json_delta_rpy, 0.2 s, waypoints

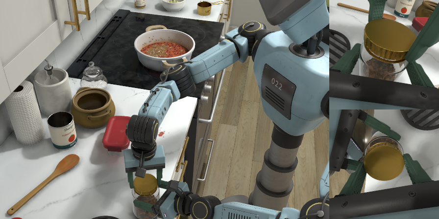R 552 -5 135, 0 0 -100, 95 -30 0, 70. L 551 -2 85, 48 -82 -31, -86 -51 0, 82. Camera 848 681 1007, -36 -69 -63, -89 46 0

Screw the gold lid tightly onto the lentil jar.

{"right": {"position": {"x": 0.1, "y": 0.1, "z": -3.9}, "rotation": {"roll": 0.0, "pitch": 0.0, "yaw": -49.3}, "grip": 0.55}, "left": {"position": {"x": -0.9, "y": 0.0, "z": 0.0}, "rotation": {"roll": 0.6, "pitch": 0.1, "yaw": -0.1}, "grip": 0.65}}
